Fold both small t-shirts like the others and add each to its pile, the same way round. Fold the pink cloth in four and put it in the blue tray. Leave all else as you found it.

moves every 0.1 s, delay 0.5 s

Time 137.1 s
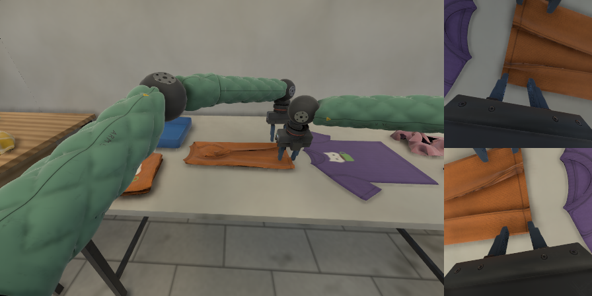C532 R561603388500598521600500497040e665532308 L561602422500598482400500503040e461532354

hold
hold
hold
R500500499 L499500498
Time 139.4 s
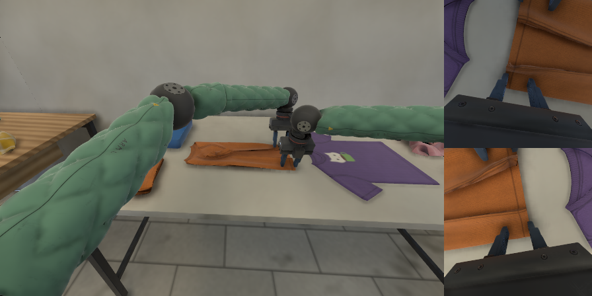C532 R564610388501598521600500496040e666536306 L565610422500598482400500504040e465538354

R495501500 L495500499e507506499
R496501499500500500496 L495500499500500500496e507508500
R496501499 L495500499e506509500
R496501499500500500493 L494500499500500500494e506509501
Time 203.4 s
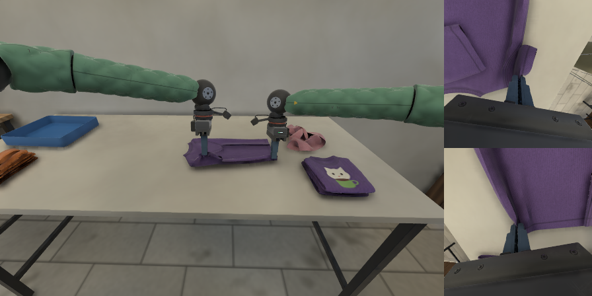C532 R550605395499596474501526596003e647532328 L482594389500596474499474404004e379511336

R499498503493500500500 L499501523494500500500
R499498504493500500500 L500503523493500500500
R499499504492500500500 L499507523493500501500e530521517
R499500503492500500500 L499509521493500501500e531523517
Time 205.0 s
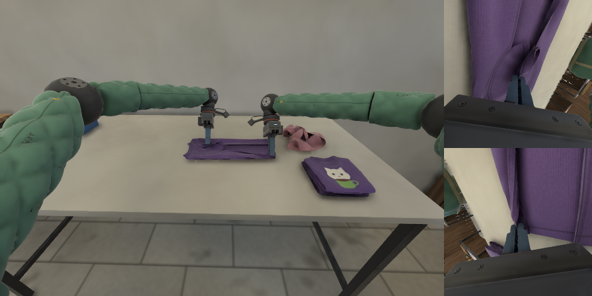C532 R550607400499579438501562579003e633538339 L482606419499579439499439421003e407535353

R499497497 L499498497
R499495495500500500519 L499496495500500500525
R499495494 L499495494
R499495495 L500495495
R499497499 L499496499
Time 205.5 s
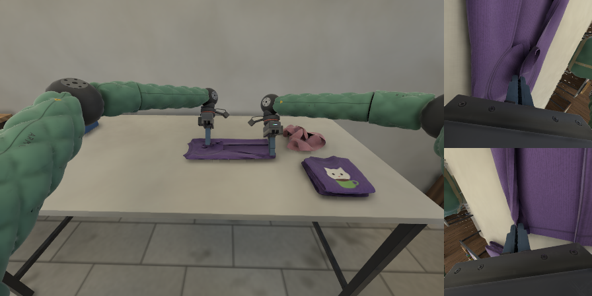C532 R550607400499579438501562579003e633538339 L482606419499579439499439421003e407535353

R499498504 L499497504
R499498509 L499498509e520508506
R499497512 L499497512
R500496515 L500494514
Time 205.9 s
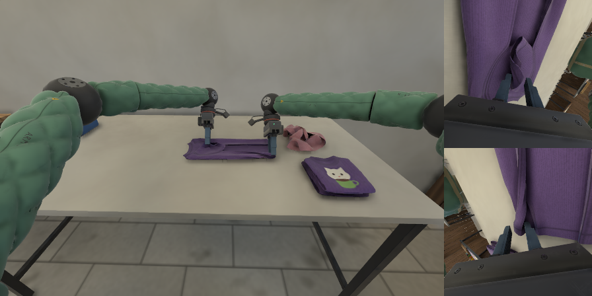C532 R550606399499579438501562579028e634538339 L482605418499579439499439421028e406534352

R500495516e481502512 L499493515
R499495511501502499500 L500494511500501500500
R499494504503504499504 L500495506501502499503
R500494501504507498500 L501495504501503499500
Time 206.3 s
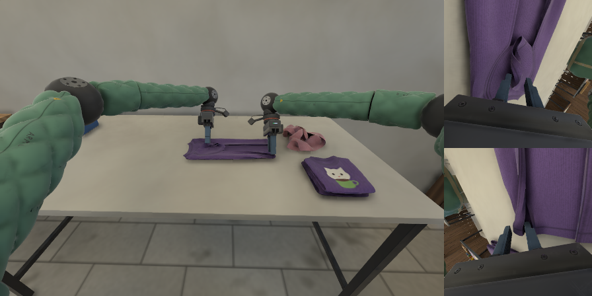C532 R550605401499579438501562579028e632538340 L482604420499579438499438421028e409534353

R500492501504509498507 L502493506501504498505
R499492502505512497500 L504493509502506497500
R499491503506514496504 L505493510502507497503
R499491503507515496500 L506492509502506497500
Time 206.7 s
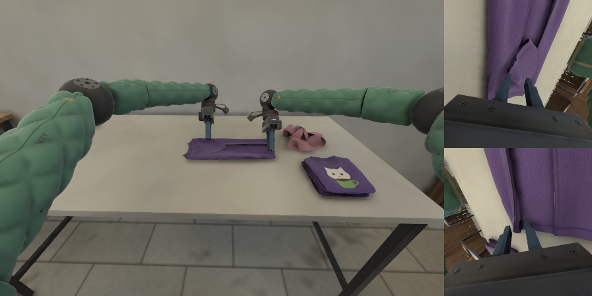C532 R550604407499579438502562579028e628537342 L483602426499579438499438421028e414535354

R499492501507515497500 L507492507502506497503
R499493500506515497500 L507493505502507497500
R499494499507516496500 L509494504502507497500e530507504
R499496498507516496500 L511495502502509496500
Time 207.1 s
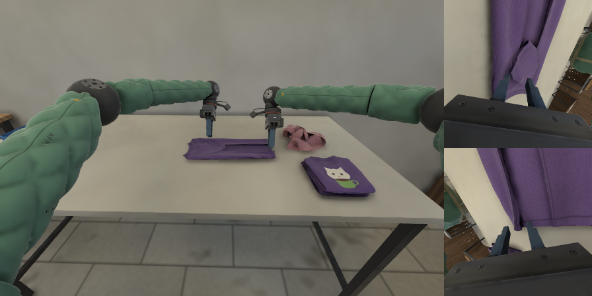C532 R550601408492583445518555582039e633534339 L484599430497580440490440420036e420536355

R499496496507515497500e506494494 L512495500503511495500
R499496495506514497500 L513496499504512495500
R498496495506515496500 L516495499504513495500
R498496494507515496500 L517496499503512494500
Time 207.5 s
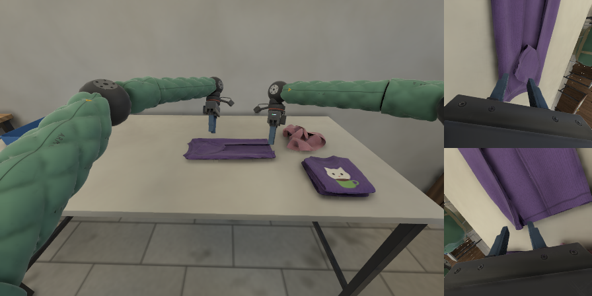C532 R550599409486589457540545580039e638531334 L488597434495582443480443420039e426536356

R498496494507515497500 L519496499503512494500
R498496493507515497500 L521496499504513494500
R498497493506515496500 L523496499504513494500e530505502
R498497494506515496500 L523496499503512494500
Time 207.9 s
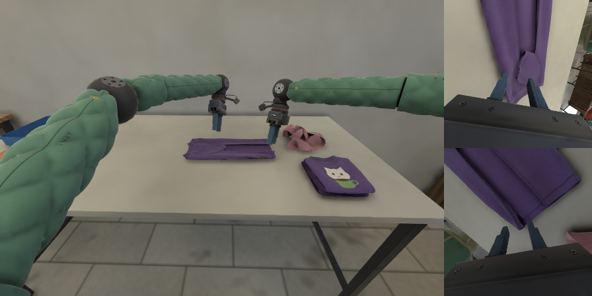C532 R550598408482593469560535572039e643527329 L494595435492585448462449423039e430534356

R498497494507515496500 L524496499504512494500
R498498494507515496500e501492496 L524497499504513494500
R498497494507515497500e499491497 L524496499503513494500
R498497495507515497500 L525497499503513494500
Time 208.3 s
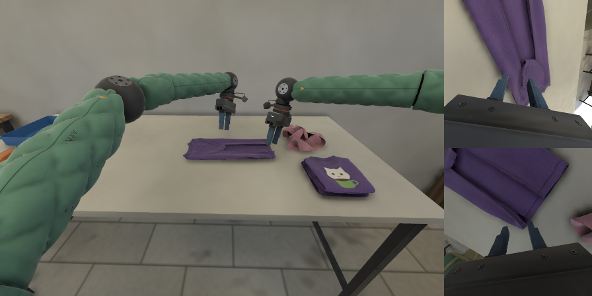C532 R550597406482597484577524559039e647523324 L503594435490588454444457430039e435533356

R499498496506514496500 L524498499504512495500
R499498498505513496500 L524498499504513494500
R499499499505512497500 L525498498504514493500e528508500
R499500499504510498500 L524499498504514493500e526507499
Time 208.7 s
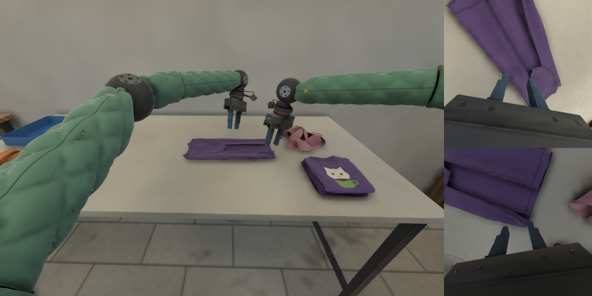C532 R549597404485599496588516544039e649520321 L512593435489591459429464439039e440533356

R499500498503507498500 L523500498504514494500e526509499
R499502499503507498500 L523504498504515493500
R499504499503507498500 L523507497504515493500
R499504499503506498500 L522510497504514493500
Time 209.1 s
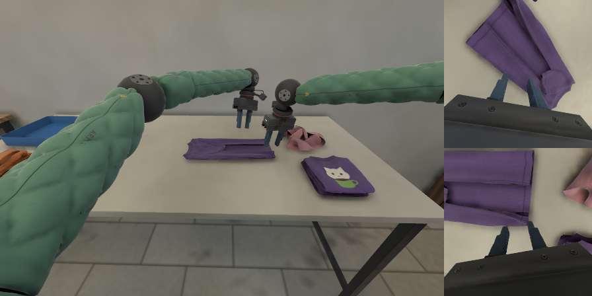C532 R548596403490599508596508525039e649515319 L524593435490594466416474453039e447534356

R499504499503506499500 L522511496504514493500
R499504499503506499500 L519511496504513494500e518513500
R499504499502505498500 L516508497503511495500
R499502499502503499500 L512505498502508496500
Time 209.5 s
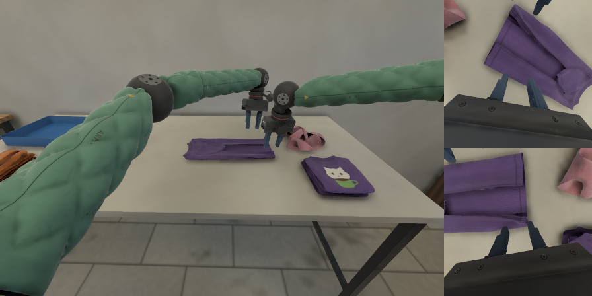C532 R549598403495599515599503511039e648513319 L536594435493596474404487475039e453534356

R499501499501502499500 L507504498502505497500
L503501498
hold
hold
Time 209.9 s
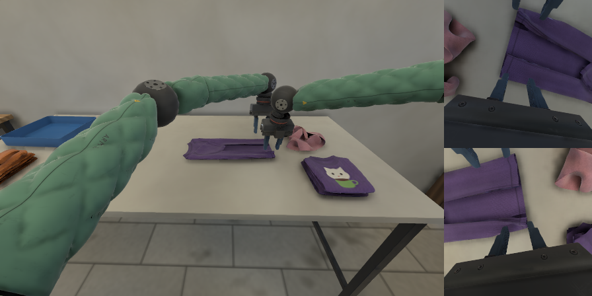C532 R549600403498598519600502503039e647512319 L545599434497598480400495492039e455536356

R500500498 L500500498
R500502497 L499502498
R499505496e498504504 L499505499
R499507497e497504505 L499507499
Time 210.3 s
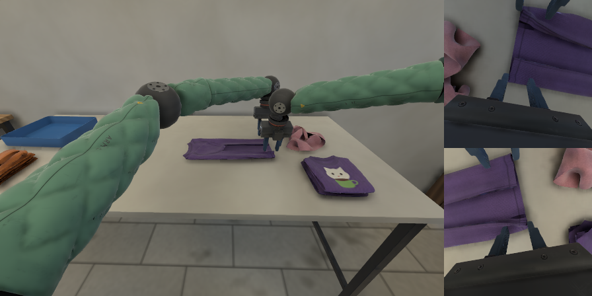C532 R548601403500598520600500499039e646512320 L549601434500598483400500501039e456538356

R500509498 L499510499
R500511500 L499511499
R500511501 L499510499
R500508502 L499507499
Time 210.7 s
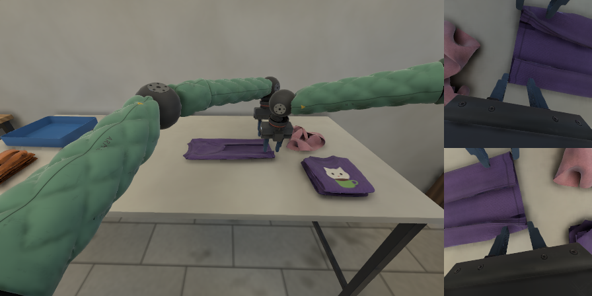C532 R549603402500598520600500499039e646512320 L549603434500599483400500501039e456539356

R499504502 L499505499
R499502501501500500500 L499503498
R499501500
hold
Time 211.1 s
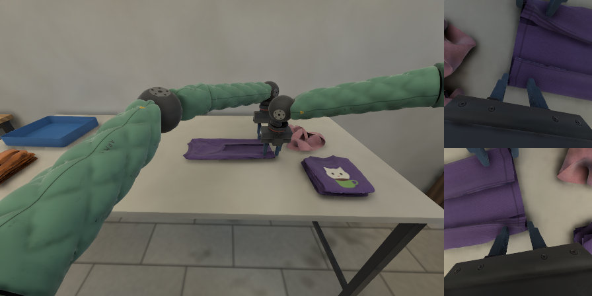C532 R549607402500598520600500499039e646513320 L549608434500598483400500501039e456541356

hold
L499500499
R499501499500500500495 L499501499500500500494
R498501499 L497500499
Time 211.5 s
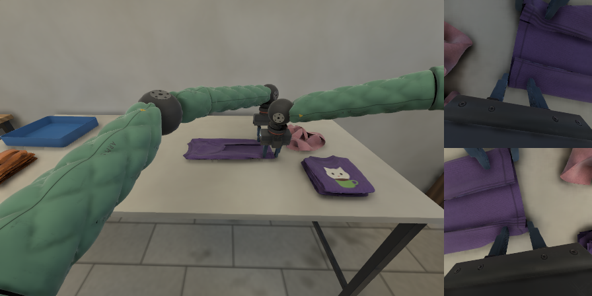C532 R549610403500598521600500499039e646515322 L549610434500599483400500501039e456543357

R497500499500500500490 L496500499500500500490
R496500500 L496500499
R496500499500500500493 L496500498500500499492
R496500499 L495500498
R496500499500500499495 L495500499500500500495e509505499
R496500499 L495500499
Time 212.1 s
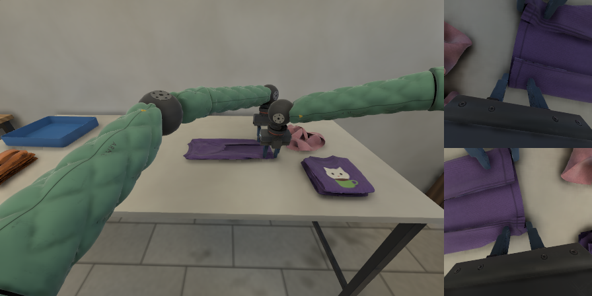C532 R549610403500598521600500499034e646515322 L548610435499599483400499501033e456543357

R496500499500500500493 L495500499500500500494
R495500499 L494500499
R495501499500500500496 L495500499500500500497
R495500499 L495500499
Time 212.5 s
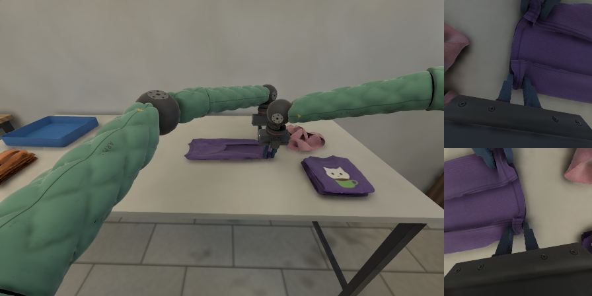C532 R547610403499598521600501499022e645515322 L547610434500599483400500501021e454543357

R496500498 L495500499
hold
hold
R499500499
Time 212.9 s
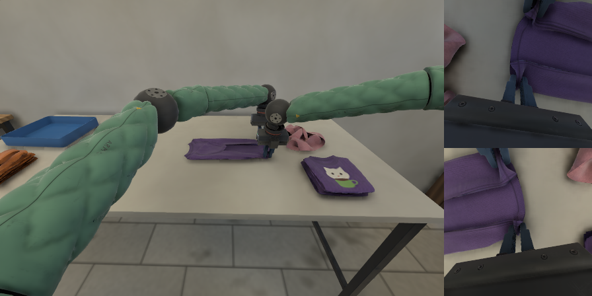C532 R546610404500598521600501499011e644515323 L546610435500599483400500501011e453542357

hold
L498500498
hold
hold
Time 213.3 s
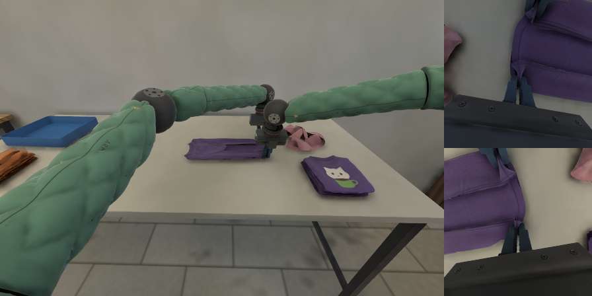C532 R545610403500598521600501499007e643515324 L545610435500599483400500501007e452542357

hold
hold
hold
hold
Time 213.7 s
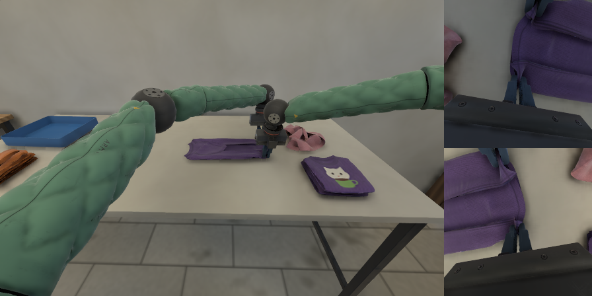C532 R545610404500598521600501499007e643515324 L544610435499599483400500501007e452542357

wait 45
R498495499499500498500 L498495498500500499500
R498490499499500497500e491495506 L497490498500500498500
R496483499500500497500e490491505 L495483499500500496500
R493477498500500496500 L493476499500500495500
R488472498500500495500 L489471498500500495500
R484470499500500494500 L484470498500500494500
R480471500500500494500 L479471500500500494500e482496500
R476474499500500494500 L477474500499500494500e482496499
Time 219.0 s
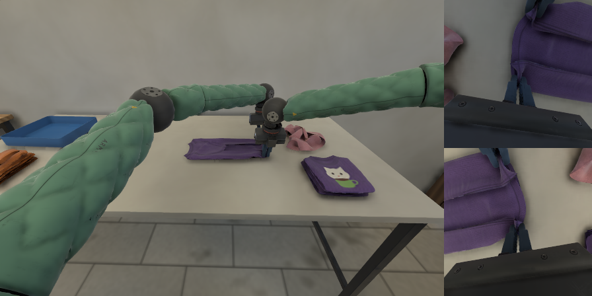C532 R544608403502598520600498499006e641511324 L544608434501598483400502501007e449540357

R474476499500500494500 L475476499499500494500e479497499
R473478499500500494500 L472478499500500495500
R471481499500500495500e464487515 L470481499500500495500
R470484499500500495500 L470484499500500495500
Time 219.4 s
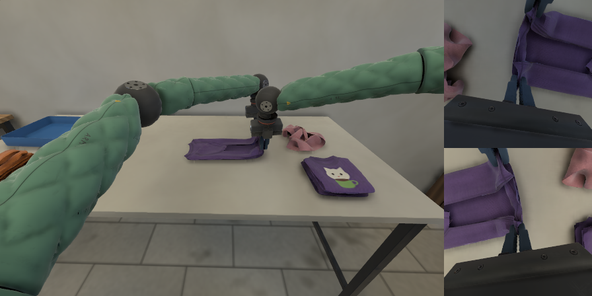C532 R539596403510597520600490499006e634504326 L539596434510598483401510501007e438536357

R468485499500500495500 L469485499500500495500
R468488499501500495500 L468488499500500495500e476505498
R467490499501500495500 L467491499500500495500
R467492499500500495500 L467491499500500495500
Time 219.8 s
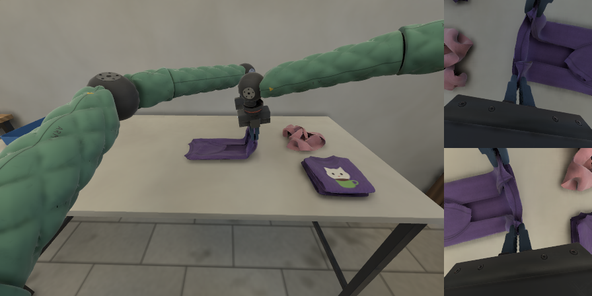C532 R529588403517596520598483499006e624497329 L529588434517597483401517501007e428532356

R467495499500500495500 L467494499499500495500
R466497499500500496500e457500515 L466497500499500495500e477511496
R466499499500500496500 L467500499500500496500e477510495
R467501499500500495500 L467501499500500496500e477512494
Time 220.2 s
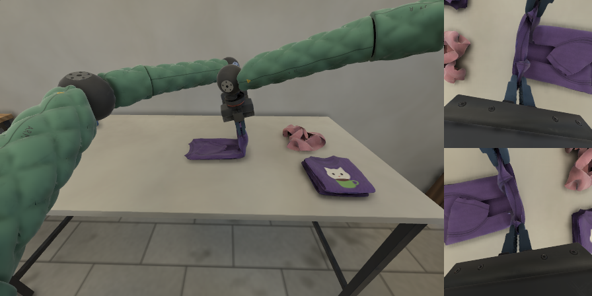C532 R515581403525595521597474499006e605490335 L514582434525595483403525501007e409531353

R468504499500500495500 L468504499500500495500e478517495
R468507499500500495500 L468507500500500495500e479518495
R469510499500500495500 L470510499500500495500e480519495
R471513499501500495500 L471512499500500494500e481520495
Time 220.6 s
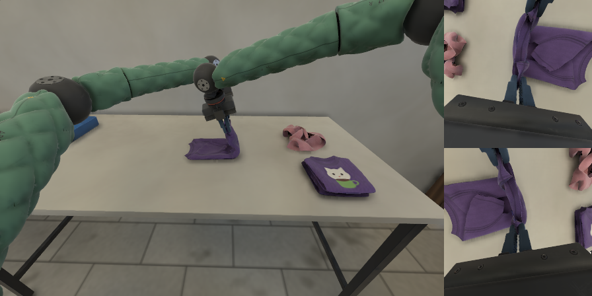C532 R500580403532593520595468499006e588488340 L500580435532593482405533501007e396534349

R473516499501500494500 L472516499500500494500
R476519499500500494500 L476519499500500494500
R479522499500500494500 L480522500500500494500
R483524499500500494500 L483524500500500494500e490525497
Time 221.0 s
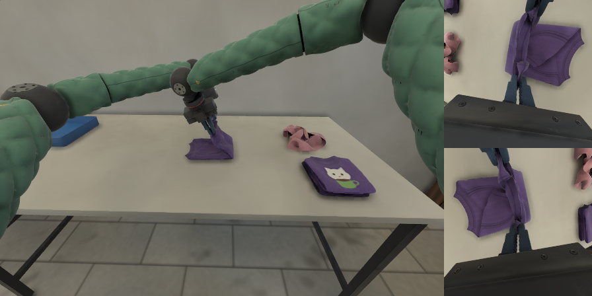C532 R486583403539590520592460499006e571489344 L486583435539591482408539501007e383539345

R489524499500500495500 L488524499500500495500
R494520499501500496500 L494520498500500496500
R498516499500499497500 L498516498500500497500
R499510499500499498500 L500510499500500497500
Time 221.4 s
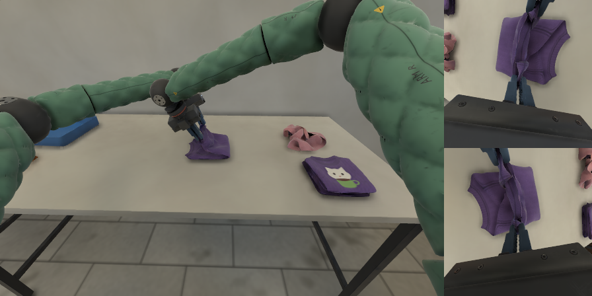C532 R476589403546586520588453499006e559492346 L476589435546587482412547501007e375545342

R501504499 L501505499
R501500499
hold
hold
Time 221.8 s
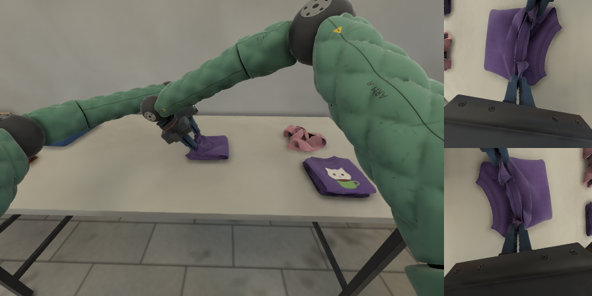C532 R470601403554582520584445499006e546500349 L470601435553583482416554501007e369555339

hold
hold
R502499499 L502498499
R503499500 L503498500
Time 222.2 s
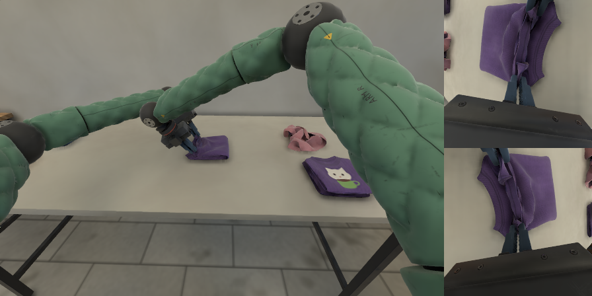C532 R470604403554581520583444499006e545501350 L470604435555581482417556501007e369557339

hold
hold
hold
hold
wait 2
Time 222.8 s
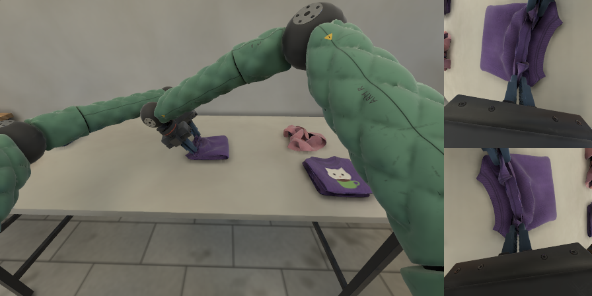C532 R470604404554581520583445500006e546501350 L470604435555582482417556501007e369557339

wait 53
R501498499500501499516 L501498499500500500515
R503497499 L503497499
R505496499500500500534 L505496499500500500533
R507495499 L507495499
R506495499e499506503 L506494499e510499506
R504496499e498505502 L504495499e508500505
R502496498
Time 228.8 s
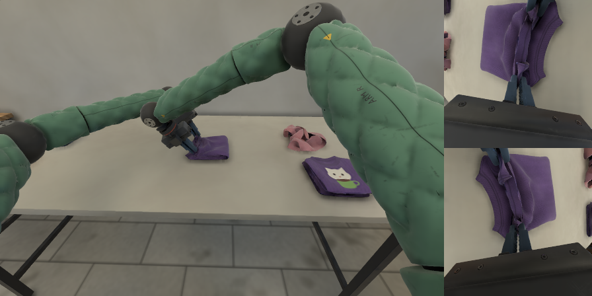C532 R470604404555581520583444499018e545501350 L471603435555581482417556501013e370557339

R496496499 L496496498
R490494499 L490493499
R486490499 L486490499
R485486499 L485487499500500501500
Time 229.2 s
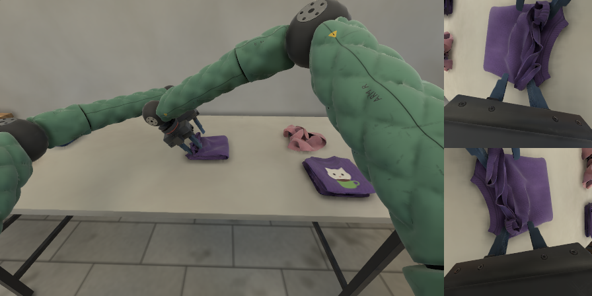C532 R472602404555581520583444499040e547500349 L472602435555582482417556501040e370556340

R491485499500500502500 L491485499500500503500
R498486499500500505500 L499486499500500505503e510490505
R505485499500500508500 L505485499500500507500
R507483499500500510500 L507482499501500509500
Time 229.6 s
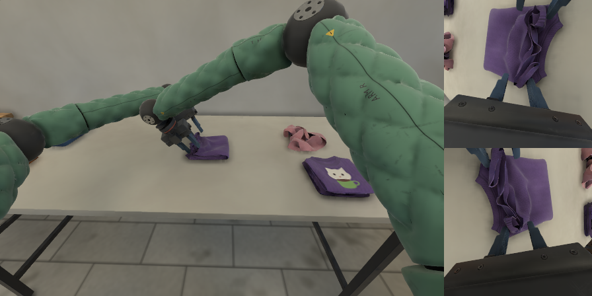C532 R468600403555581520583444499040e544499349 L469600435555581482417556501040e368555339

R511487499500500512500 L511487498501500513500
R516494499500500514500 L515494498500500514500
R525499500500500515500 L524499498500500514500e536486517
R532502501500500515500 L532502497500500515500e542486518
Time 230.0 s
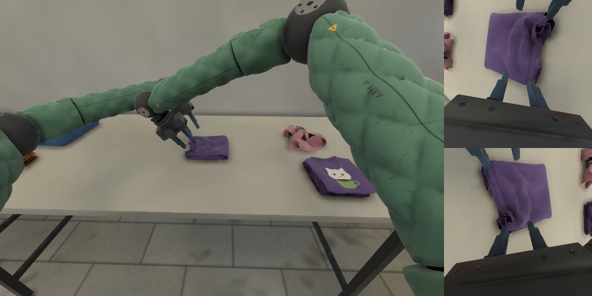C532 R467594403550584520586449499040e548497348 L467594435550585482414551500041e370549339

R535503501501500514500 L536501496500500515500e546488518
R535503500501500513500 L535503496500500513500e546492517
R534504499500500512500 L534504497501500512500e547494516
R533506499500500511500 L532506498501500512500e548497515
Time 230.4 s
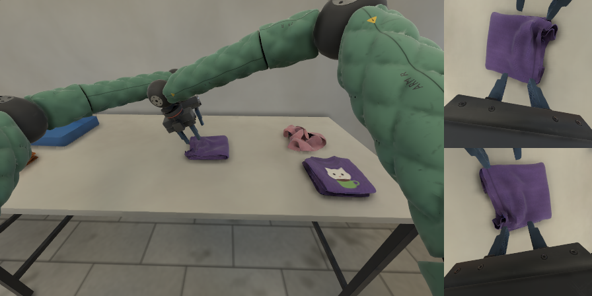C532 R473591404532593520595468499040e567496348 L473591435532593482406533501043e379541343

R529509499500500509500 L528508498500500510500e544503513
R523510499500500507500 L523509498500500507500e536508511
R516509499499500505500 L516508499500500504500e528508508
R510505499500500503500 L510505499500500502500
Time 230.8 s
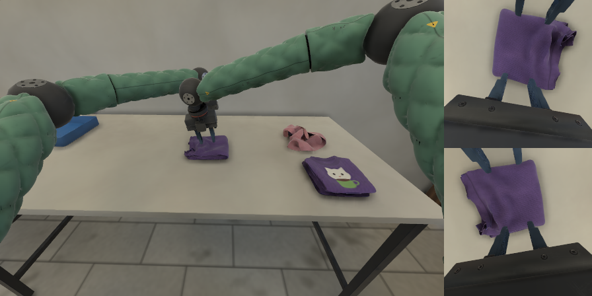C532 R488593404512597521599487499040e591499345 L488593434512598482401513501043e395534349

R505502498 L505502499
hold
hold
hold
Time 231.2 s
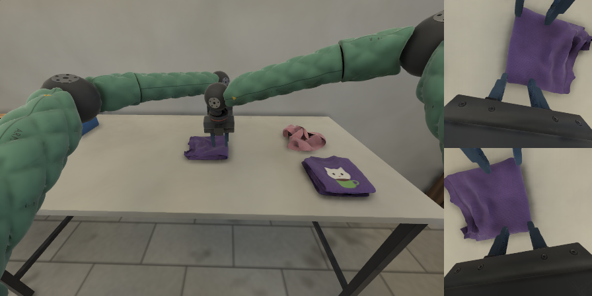C532 R498598404501598521600499499040e607504342 L498598433501598482400501501043e408533353

hold
hold
R498498499 L498498498
R497498499 L497498498
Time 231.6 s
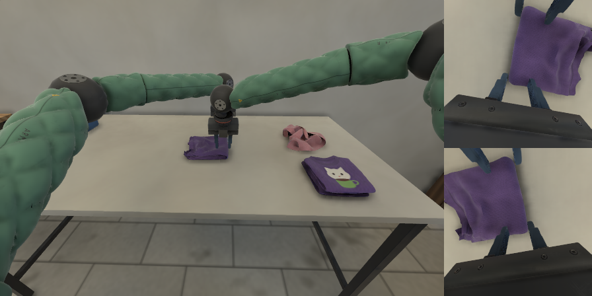C532 R500599404500598521600500499040e609505342 L500599434500598482400500501043e410533353

hold
hold
hold
R500501499 L500501499
R500503499 L500503499
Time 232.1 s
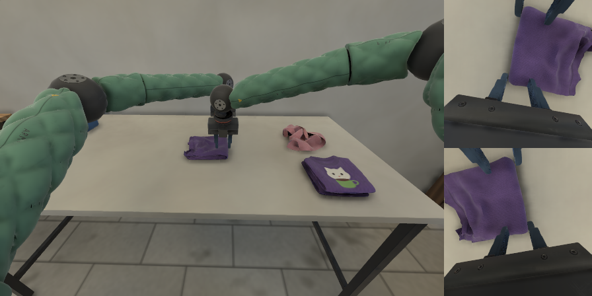C532 R499599404500598521600500499040e609505342 L499599433500598482400500501043e409533353

R500506499 L500506499
R500508499 L499508499
R501511499e495508506 L500511499
R501513499 L500513499
R501512499 L500513498
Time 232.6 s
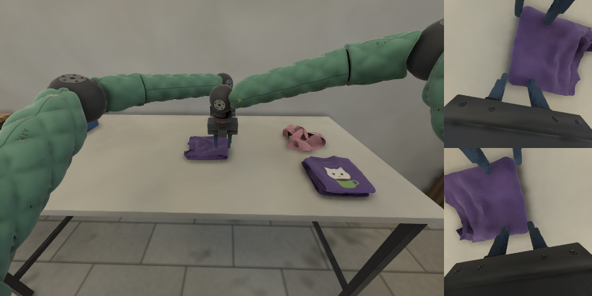C532 R499599404500598521600500499040e609505342 L499599433500598482400500501043e410534353

R501510499 L500510499
R501506499 L500506499
R500504499 L500504499
R500502499
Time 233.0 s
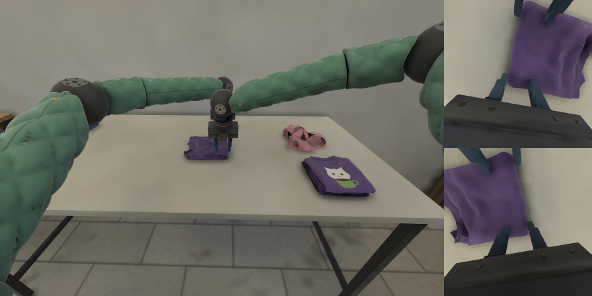C532 R500604404500598521600500499040e608507343 L500604433500598482400500501043e410537354

L499500499500500500497
L499500499500500500496
L499500498500500500509
hold
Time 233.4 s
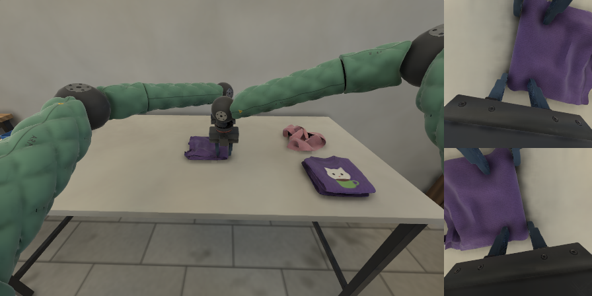C532 R500609404500598521600500499040e608509344 L500608433500598482400500501043e410539354

L500499499
Le508505502
hold
hold
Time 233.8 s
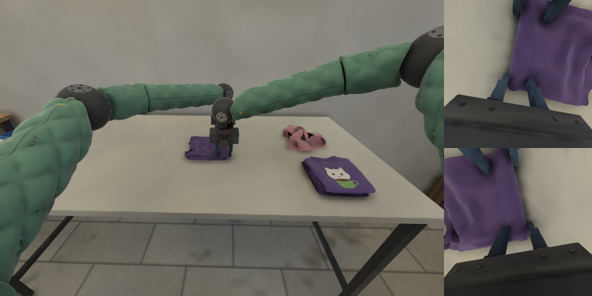C532 R500609404500598521600500499040e608509344 L500609434500598482400500501039e410539354

hold
L499500499
R499501499500500500496 L499501499500500500493
R498501499 L498501499
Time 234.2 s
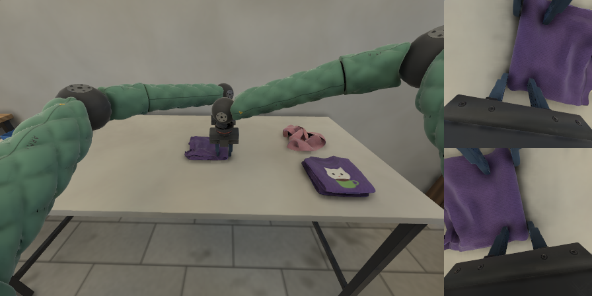C532 R500609404500598521600500499040e608509344 L500609434500598482400500501042e410538354

R497500499500500499490 L497500499500500500490
R496500499 L496500499500500500490
R497500499500500499493 L496500499500500500490
R497500498 L496500499
R497501498499500500494 L496500498500500499495
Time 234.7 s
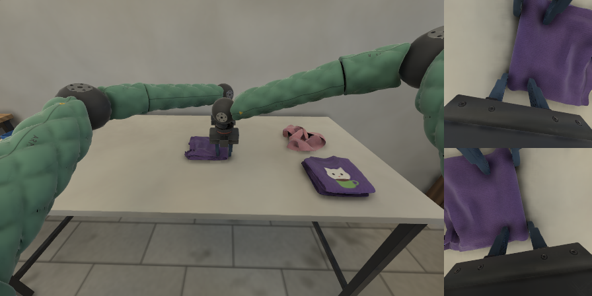C532 R500609404499598521600501499039e608509344 L500609434500598482400500501038e410538354

R496501499 L496500498
R496500499500500500493 L496501499500500500493
R496500499 L496501499
R496501499500500500496 L496501499500501500494
